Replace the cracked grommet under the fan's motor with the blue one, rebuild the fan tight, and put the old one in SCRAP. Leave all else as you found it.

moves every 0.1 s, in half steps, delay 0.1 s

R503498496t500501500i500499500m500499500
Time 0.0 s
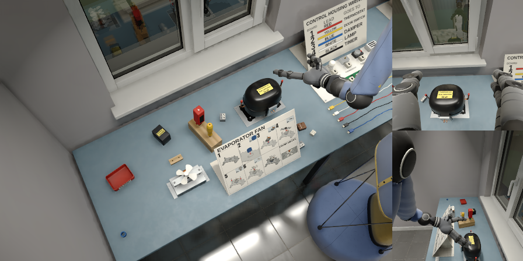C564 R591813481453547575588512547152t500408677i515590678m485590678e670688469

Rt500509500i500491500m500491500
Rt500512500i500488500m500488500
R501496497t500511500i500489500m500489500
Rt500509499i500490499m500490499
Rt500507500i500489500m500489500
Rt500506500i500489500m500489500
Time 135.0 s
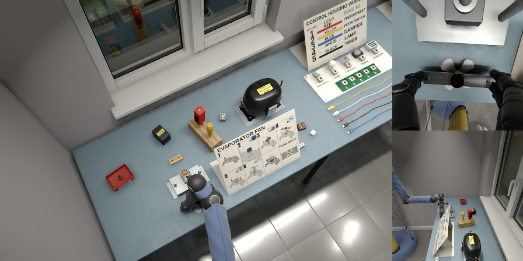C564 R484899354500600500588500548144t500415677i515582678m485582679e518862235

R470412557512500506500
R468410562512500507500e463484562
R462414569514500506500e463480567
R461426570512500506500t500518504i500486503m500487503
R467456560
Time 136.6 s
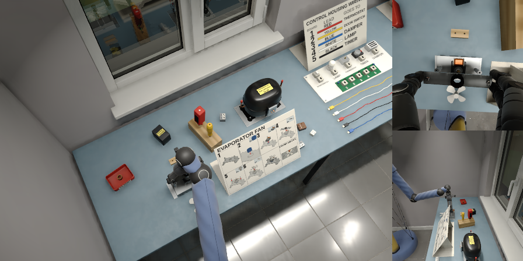C564 R470875379494599511588500548144t500415677i515582678m485582679e508856258

R500522509493496495500
R500532509490496494500
R502536504490498494500
R502532499490500494500
R501526497491500495500
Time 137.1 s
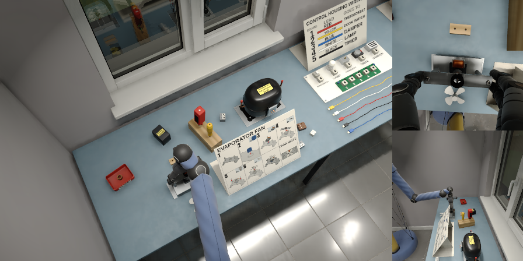C564 R470883381500600502587499550144t500415677i515582678m485582679e510855263

R501520497
R501514497
R503512496
R501510497
hold
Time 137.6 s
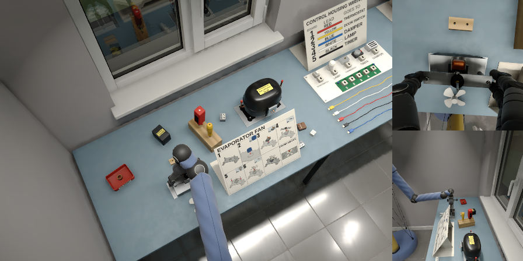C564 R470888381501600500587499550144t500415677i515582678m485582679e512855264

hold
hold
R502498499t500513503i500490503m500491502
Rt500504501i500497501m500497501
Rt500499500i500501500m500501500
Rt500498500i500502500m500502500
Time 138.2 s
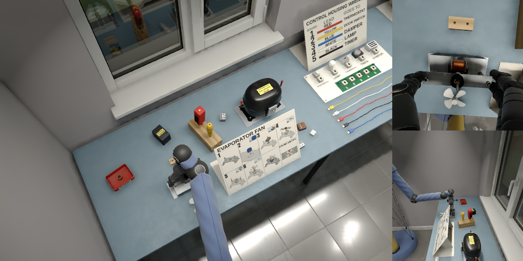C564 R470889381500600500587500550145t500414677i515583678m485583678e511855263

Rt500497500i500503500m500503500
Rt500497500i500504500m500504500
Rt500495500i500506500m500505500
Rt500497500
Rm500502500
hold
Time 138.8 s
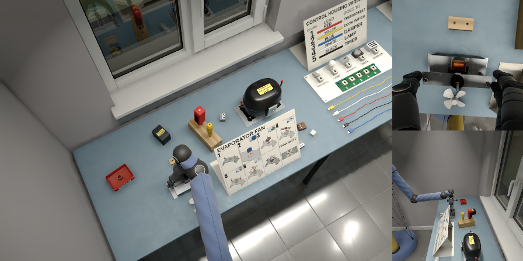C564 R470889381500600500586500550152t500408676i515591678m485590678e512855264

R501492497
R501472497504500503500e487496502
R503448496509500505500e484496494
R503438496519500511500e497506479
R505442496527500514500e514514469
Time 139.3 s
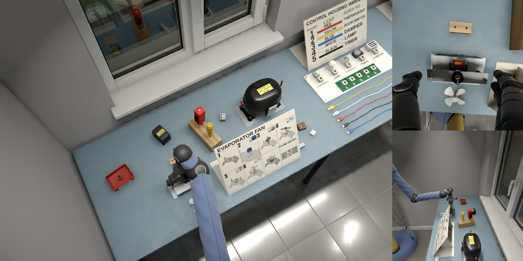C564 R469880381496600507586500550152t500408676i515591678m485590678e509856260

R506464495
R505486497508500503500
R503498501
R500500500
R500496500501502502500t500504500i500496500m500496500
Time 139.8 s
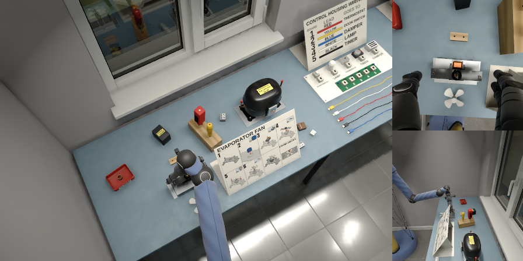C564 R470876381493599516586498550152t500408676i515591678m485590678e512857257

R497494512513502509500t500512500i500488500m500488500
R495494527525502515500t500512500i500488500m500488500
R494494534531504518500t500511500i500489500m500489500
R491494536534504519500t500508500i500489500m500489500
R491494537535504521500t500506500i500489500m500489500
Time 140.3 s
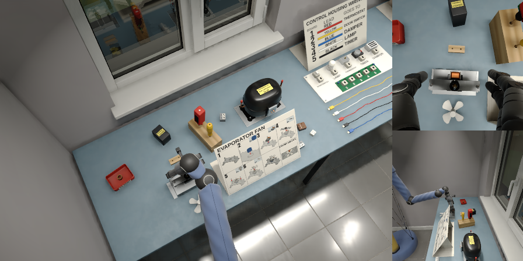C564 R467875388483592535588499547129t500423677i515575678m485574678e525861255

R493496537535504521500t500505500i500489500m500489500
R493496537535504521500t500506500i500489500m500489500
R496496538534506519500t500507500i500489500m500489500e654492534
R499496538529514515500t500508500i500489500m500489500e644476555
R498496537525522510500t500508500i500489500m500489500
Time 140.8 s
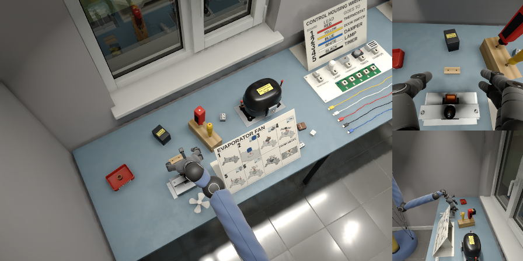C564 R464875399474576559591500541102t500433677i515558678m485558678e562860264

R499498538523526507500t500509500i500488500m500489500
R500500542522528505500t500509500i500488500m500488500
R501502544524530504500t500509500i500495500m500495500
R500500542524530504500t500509500i500495500m500495500
R502500541524530504500t500509500e498430619
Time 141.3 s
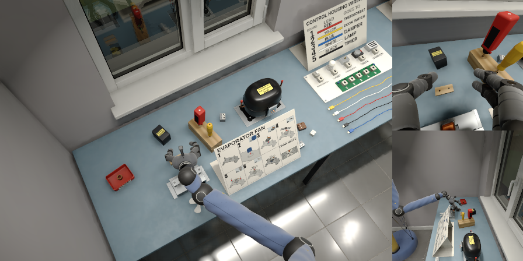C564 R464875411488562578599498517077t500446677i515545678m485545678e582844294

R502500541522532505500t500506500i500499500m500499500e467438607
R503500543521532503500t500508499i500491499m500491499e441444595
R502500541518534500500t500504500i500499500m500499500e418452582
R503500539514534498500t500508499i500494499m500494499e402450583
R504500536512536497500t500502500i500503500m500503500e387450575
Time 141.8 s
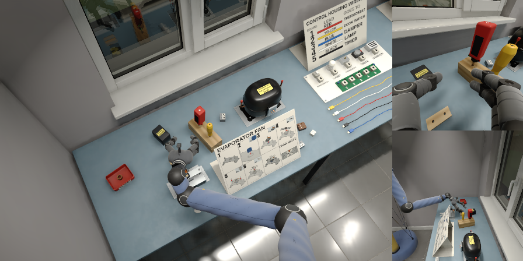C564 R466876422510547588599500489062t500456677i515540678m485540678e569829318

R506498535509538496500e380450565
R505498533509536496500t500498500e376452551
R504498531506534495500e379454543
R503496530506534495500e384452536
R506494530507534497500e391452528
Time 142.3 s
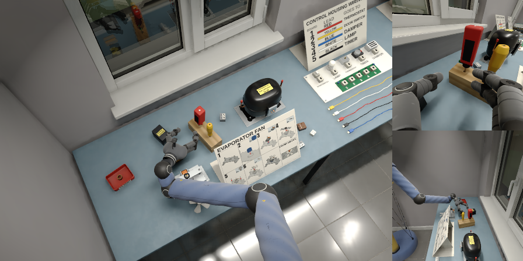C564 R468878431535539585593499462063t500456676i515542678m485542678e546817331

R508492534507536497500e400470509
R508494530505532497500e412494489
R503494512502520499500
hold
hold
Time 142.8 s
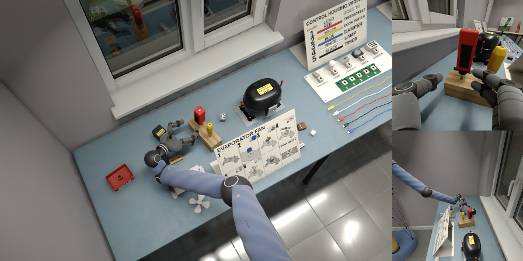C564 R470878439556533576581500441064t500456676i515542678m485542678e523808335

hold
hold
hold
R498492492
R499490489
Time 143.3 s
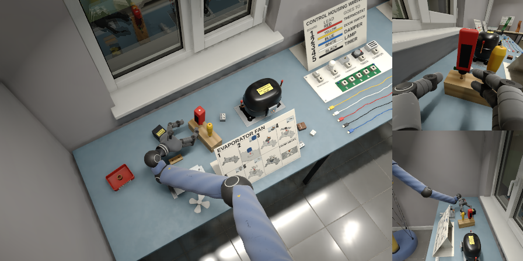C564 R470878438555533576581500441064t500456676i515542678m485542678e523808335

hold
hold
hold
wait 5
R502490495
hold
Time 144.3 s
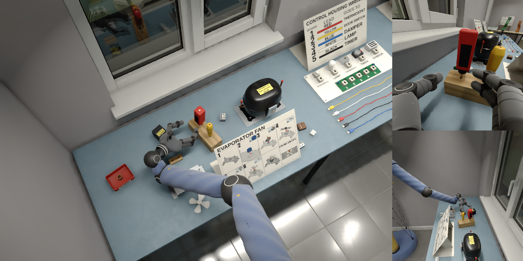C564 R470877438555533576581500441064t500456676i515542678m485542678e523807336

R504490494
hold
hold
hold
R499492494
R495492494
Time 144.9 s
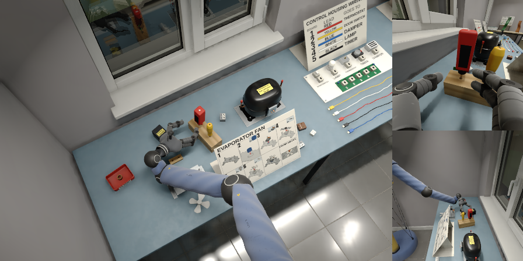C564 R470877438555533576581500441064t500456676i515542678m485542678e523807336

R488490493500498500500
R480488494499496503500
R475488494497496504500e488530475
R471488494497494504500e483534468
R465486492499492503500e482534467
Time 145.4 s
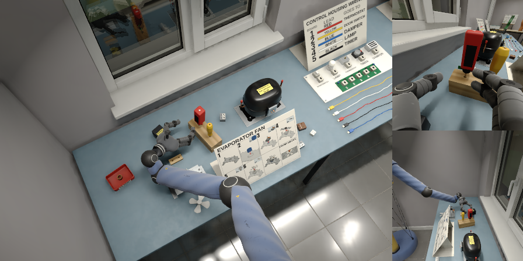C564 R465876438553535577582500443064t500456676i515542678m485542678e521808334

R462484496499492503500e480532468
R462484496499492503500e479536466
R462480499499492503500e476534465
R464480500499492503500e476536460
R468480502499492503500e474534459
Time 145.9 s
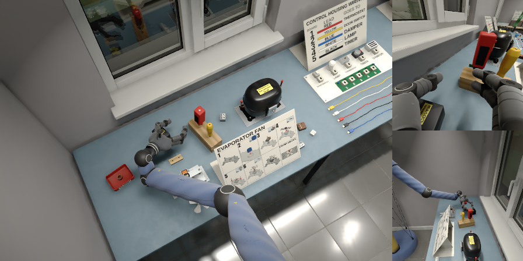C564 R454873439547539580586501449064t500456676i515542678m485542678e516815328

R472482502501492502500e473536458
R478480504503492501500e469534455
R487482504503494501500e468534453
R495484503e467530454
R502488504e465528455
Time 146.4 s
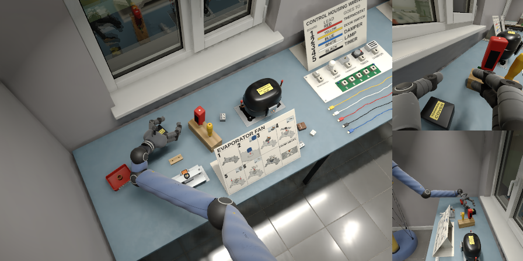C564 R448870441541540582589503454064t500456676i515542678m485542678e509824316

R509488505e462526454
R514490506504500498500e459522453
R519490507505502497500e456516455
R523490507506504499500e453512458
R527492505506506499500e452508461
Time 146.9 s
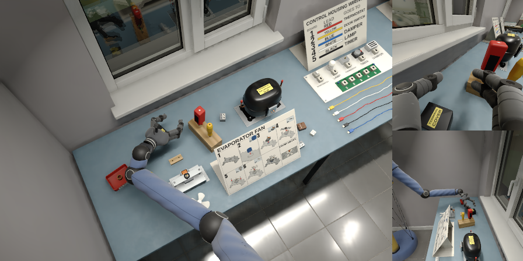C564 R452868444543538582588503453064t500456676i515542678m485542678e501830305

R528496502506508499500e449502464
R530500499506508499500e449500467
R531504496506508499500e452498470
R531508491504508498500e456494473
R531512487503510496500e455492475
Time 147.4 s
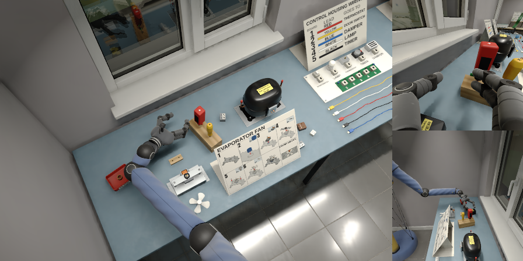C564 R460869444549535580585504447064t500456676i515542678m485542678e492833295

R531514485503510496500e456490479
R529518482500508496500e462492481
R527516482501506497500e464490484
R524518480501506497500e469488486
R522514481501506497500e471488494
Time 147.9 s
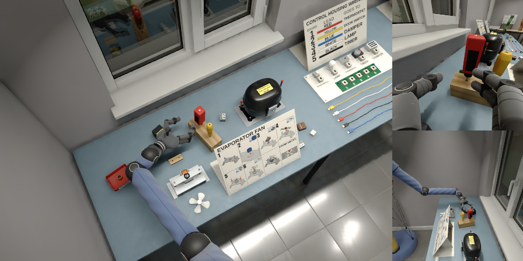C564 R468874440555534577581502441064t500456676i515542678m485542678e485834287

R518512482500506496500e477488498
R515510486e480488501
R511506490499502498500e484488503
R505500493
R504498494500502500500
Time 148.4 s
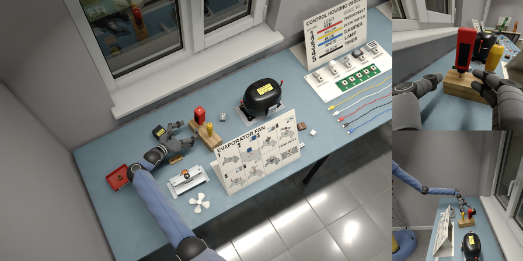C564 R471878438558533575579500439064t500456676i515542678m485542678e482833284

hold
hold
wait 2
R504496500
R504498503
hold
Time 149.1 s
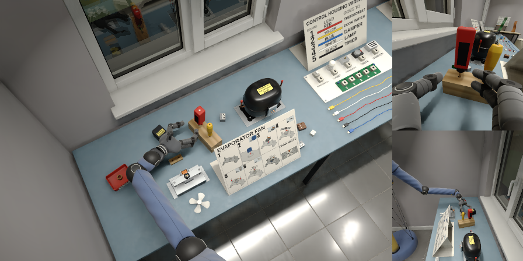C564 R471878438558533574579500438064t500456676i515542678m485542678e482833284

hold
hold
R513506509502506499500
R525516519501512497500t500505500i500497500m500496500
R531516527501510497500t500502500i500498500m500498500
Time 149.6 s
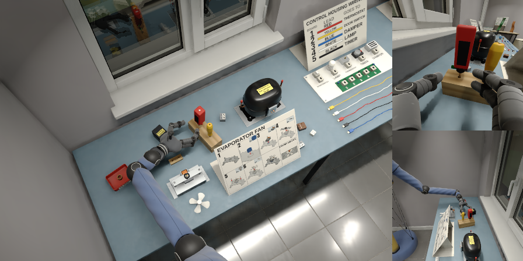C564 R473880440562531572576500435063t500456676i515542678m485542678e479828290

R528512526500506500500t500506499i500495499m500495499
R530504525t500499500i500499500m500501500
R530498525501502502500t500499500i500501500m500501500
R530498525500502500500i500502501
R527498525
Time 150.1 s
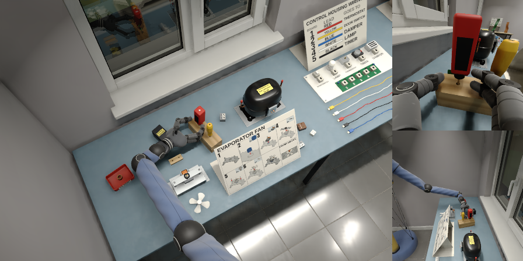C564 R480883448565530570574500432059t500458676i515540678m485540678e480822299

R519496515
hold
R505494497
R505494496
hold
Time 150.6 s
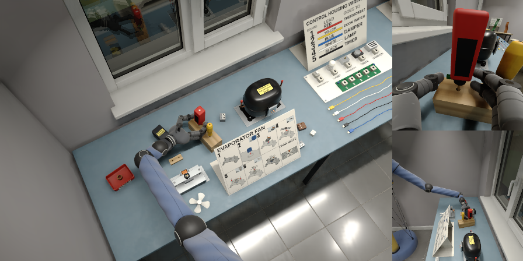C564 R482883450565531570574499432060t500458676i515541678m485540678e481821301

hold
Rt500505500i500495500m500495500
hold
Ri500495500
Rt500505500i500494500m500495500
Rt500505500i500494500m500495500
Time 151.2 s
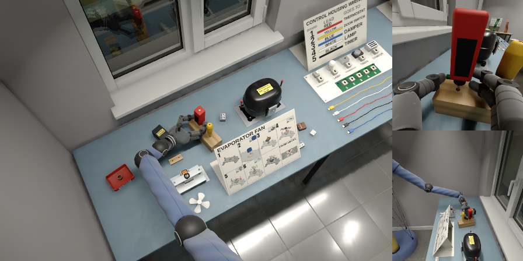C564 R482883450565531570574499432051t500462676i515537678m485536678e481821301

Rt500500501i500499499m500500501
Rt500504499i500496499m500499500
Rt500508498i500493498m500496499
Rt500512497i500490498m500492498
hold
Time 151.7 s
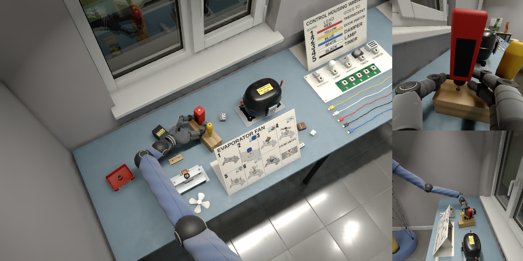C564 R482883450565531570574499432045t500466676i515536678m485531678e481821301

Rt500510498i500487498m500493499
Ri500491499
Rt500504499i500493499m500499500
Rt500502500i500494499m500503501
Rt500501500i500495499m500505501
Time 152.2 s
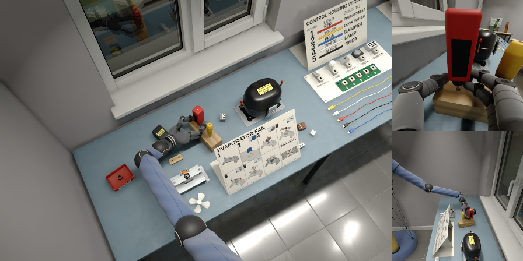C564 R482883450565531570574499432034t500471675i515532678m485525676e481821301

Rt500500501i500496499m500505501
Ri500497499
Rt500499500m500501500
Ri500498500
Rm500501501
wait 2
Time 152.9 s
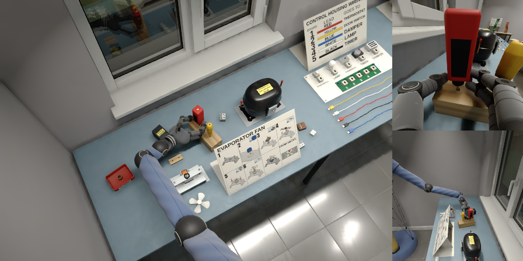C564 R482883450565531570574499432039t500469676i515532678m485530678e481821301

Rt500499500i500499500m500501500
Rt500496501i500502500m500504500
Rt500492501i500506500m500507500
Rt500492501i500507500m500508500
Rt500494500i500506500
R505494496i500505500
hold
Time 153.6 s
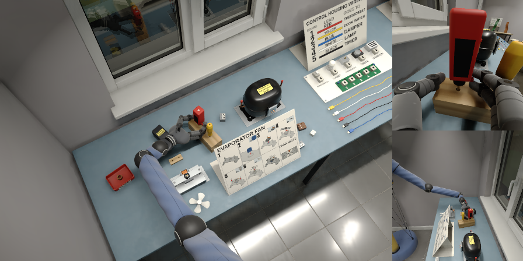C564 R482883450565531570574499432055t500460677i515539678m485538678e481821301

Ri500501500
R501490493i500499500
R493484486
R492472484499500503500
R498458487497500504500
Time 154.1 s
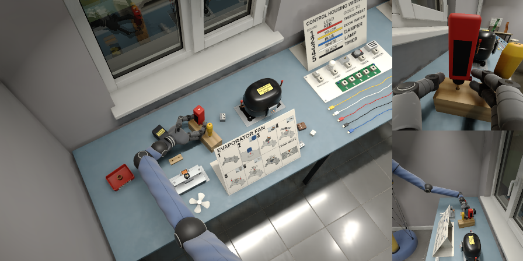C564 R481882449564531570574499432056t500460677i515539678m485539678e481822300

R508452498
R517454507498502501500
R515468508498502501500
R509482505
R504494498
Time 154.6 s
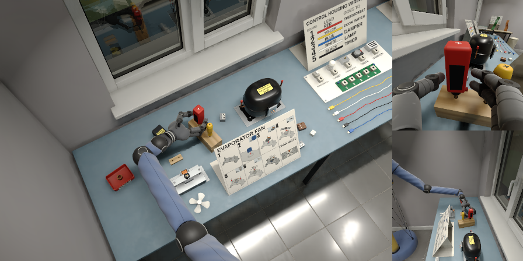C564 R483873450564534569573499432056t500460677i515539678m485539678e482825297

hold
hold
Rt500505500i500495500m500495500
hold
Rt500505500i500495500m500495500
Rt500506500i500494500m500495500
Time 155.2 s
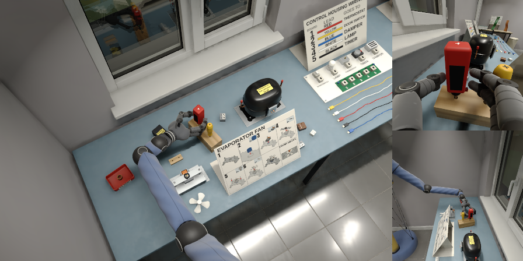C564 R483873450564534569573499432048t500464677i515535678m485534678e482825297

Rt500506500i500494500m500495500
Rt500506500i500495500m500495500
Rt500506500i500494500m500495500
Rt500502499i500498499m500499499
Rt500513496i500490497m500491497
Rt500524491i500482494m500482494
Rt500532486i500475491m500476492
hold
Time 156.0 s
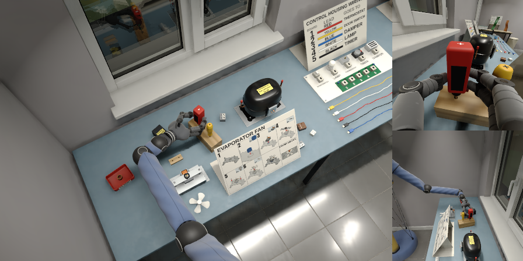C564 R483873450564534569573499432036t500471676i515529678m485529678e482825297

R503478496t500530487m500476492
R503446496
R504420498i500475491
R503412496
R501416497500496500500e488496493
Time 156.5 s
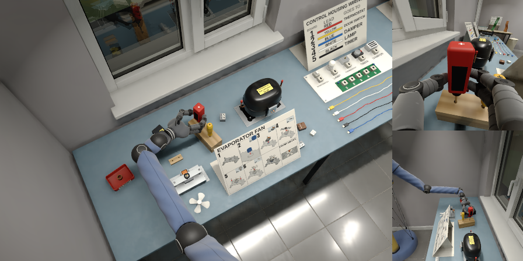C564 R483862450564534569573499432035t500471676i515529678m485529678e481826295

R502422495500490500500e494508483
R498438481503484501500
R490458456503476501500
R485474432502468499500
R481482418504464498500
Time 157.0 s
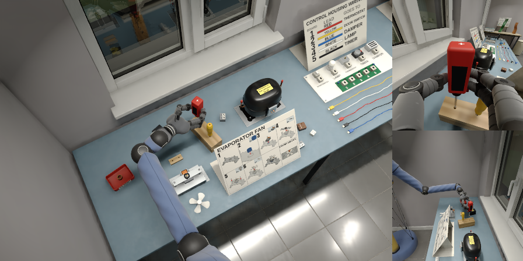C564 R480848444553535577582500443035t500471676i515529678m485529678e488839280

R483486410504464500500e580580404
R488490401504468500500e583572404
R495490398504470498500e584562406
R498490394504470498500e585554405
R504490394503472501500e591546407
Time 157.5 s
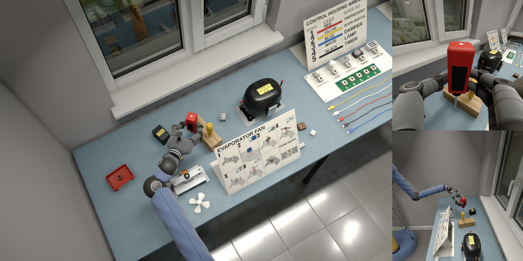C564 R476845422530534589595501468035t500471676i515529678m485529678e504855258

R512490392503472501500e598540408
R520490395502472499500e608534410
R532494396502474499500e618528414
R537502407503478501500
R533514422503480501500
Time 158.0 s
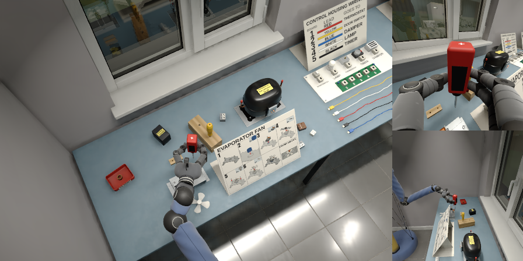C564 R479844392504533594600501495035t500472676i515529678m485529678e537866228

R524518448503486501500
R513510476
hold
hold
hold
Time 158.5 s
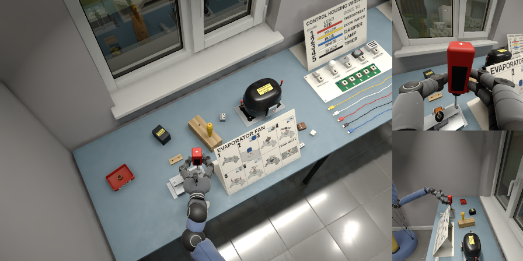C564 R483846383496532595600501503035t500472676i515529678m485529678e547866221

hold
hold
hold
hold
hold
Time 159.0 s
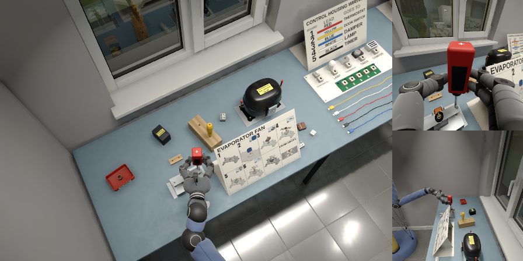C564 R483846383496532595600502503035t500472676i515529678m485529678e548866221

hold
R501496497
R499498498
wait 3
R507504505501500497500
R511512510
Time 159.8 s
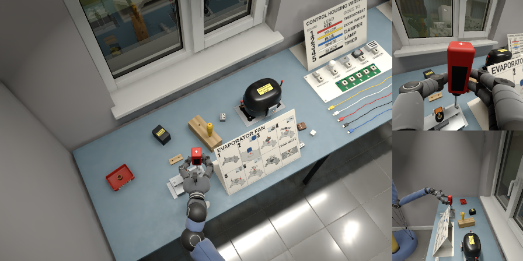C564 R483847383497532595600502503035t500472676i515529678m485529678e547866221

R511510508
hold
hold
hold
hold
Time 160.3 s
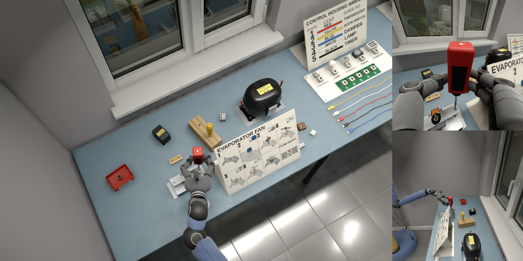C564 R484849385497532595600500503035t500472676i515529678m485529678e549866222

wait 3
R503498496
R503500496
R503506496
R503510496
R503514496
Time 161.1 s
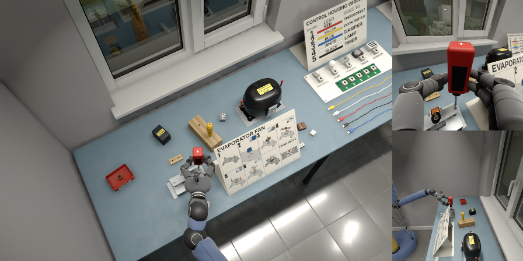C564 R484851385497532595600500503035t500472676i515529678m485529678e549866222

R503512496
R503514496t500529489i500474491m500475492
hold
hold
Rt500530488i500475492m500476492
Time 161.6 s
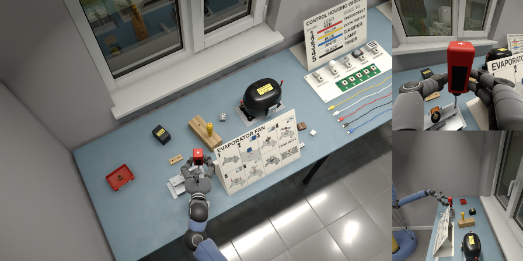C564 R484851385497531595600500503035t500472676i515529678m485529678e550866221

hold
R502512499
hold
hold
hold
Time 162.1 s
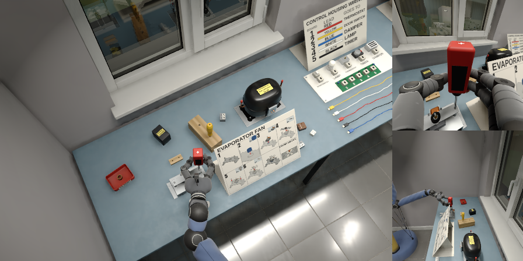C564 R484851385497531595600500503035t500472676i515529678m485529678e550866221

hold
hold
hold
hold
hold
